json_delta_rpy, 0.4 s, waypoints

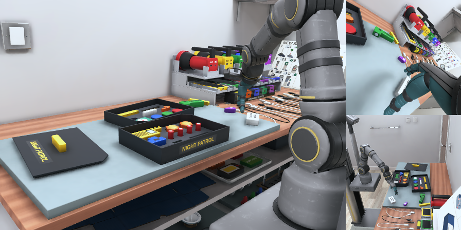R 443 -286 88, 1 1 -100, 63 -78 0, 81, tips 13 -14 101, 18 92 103, 3 93 104. Base. Camera -148 597 360, 69 -66 -29, -68 -73 4

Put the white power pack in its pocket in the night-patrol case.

{"arm": {"position": {"x": -7.1, "y": -64.8, "z": -5.7}, "rotation": {"roll": -0.8, "pitch": 0.4, "yaw": -6.0}, "thumb": {"thumb_x": 0.1, "thumb_y": -0.6, "thumb_z": -0.8}, "index": {"index_x": -0.1, "index_y": 0.0, "index_z": 0.2}, "middle": {"middle_x": 0.1, "middle_y": 0.5, "middle_z": -0.1}}, "base": {"forward": 0.1, "left": -0.1, "turn_left": 0.0}}
